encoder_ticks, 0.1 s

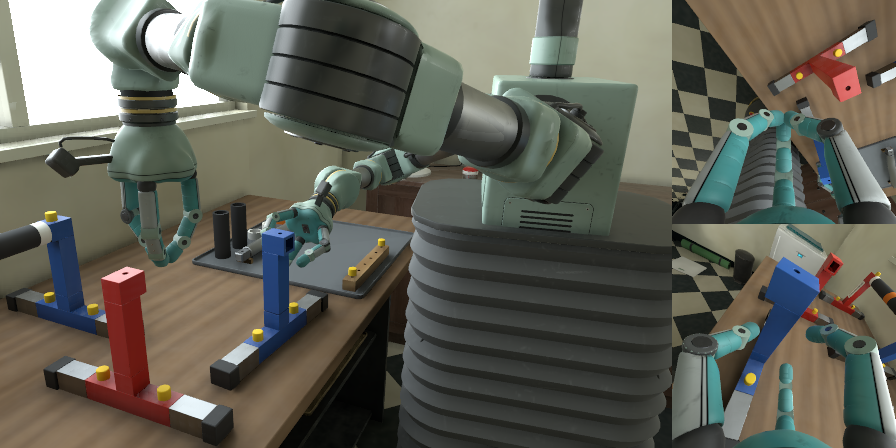R joints 61 34 -82 117 -125 25 -90, 434 94 941, 17 93 -33, 98 -20 -6, 60, tips 0 -40 146, 29 20 145, -32 22 146. L joints 121 61 -111 98 -113 116 -12, 468 392 1060, 0 0 -100, 99 -14 0, 0, tips 0 7 146, 7 -4 147, -6 -4 147. Torso joints 352. Base. Camera 132 866 1280, 24 -92 -32, -96 -26 2
2737,2436,1110,3381,627,2336,1022,60,0,-40,146,29,20,145,-32,22,146,3425,2743,781,3159,759,3363,1909,0,0,7,146,7,-4,147,-6,-4,147,352,0,0,2048

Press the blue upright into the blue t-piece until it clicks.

2914,2496,1093,3413,770,2562,1078,61,0,-39,146,33,20,146,-33,20,146,3425,2743,781,3158,759,3362,1908,0,0,3,145,2,-2,144,-1,-2,144,352,0,0,2048
